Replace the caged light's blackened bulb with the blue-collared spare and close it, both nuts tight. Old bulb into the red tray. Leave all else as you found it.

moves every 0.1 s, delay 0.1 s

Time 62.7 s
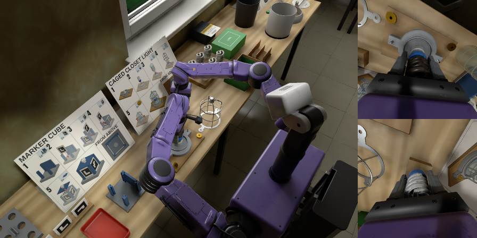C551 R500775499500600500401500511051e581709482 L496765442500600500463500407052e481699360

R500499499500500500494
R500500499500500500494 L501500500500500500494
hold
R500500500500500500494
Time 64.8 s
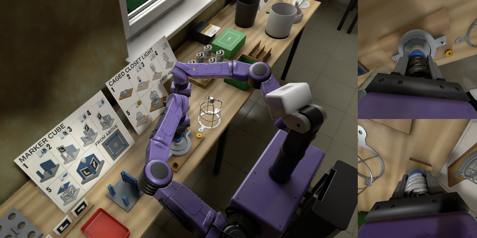C551 R499775499500600500401500512044e581709482 L496765442500600500584500554044e479702360

L501499500500426500500
L501499500500426500500
L501499500500426500500
L501499500500426500500
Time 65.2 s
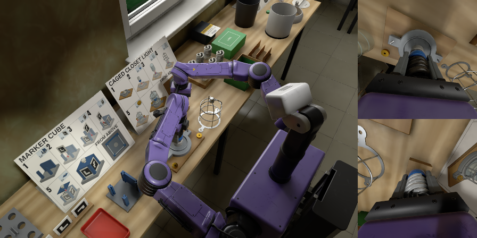C551 R499775499500600500401500512044e581709482 L496765442500600500509500600044e478704360

L501499500500426500500
L501500500500426500500
L501500500500426500500
L501500500500428500500
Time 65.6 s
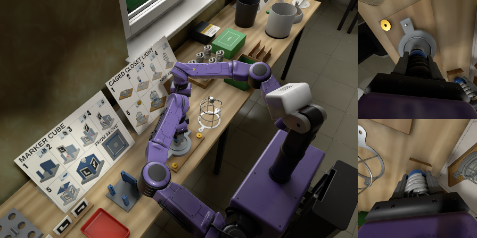C551 R499775499500600500401500512044e581709482 L496764442500600500435500576044e478705360

L501500500500433500500
L501500501500442500500
L501500501500460500500
hold
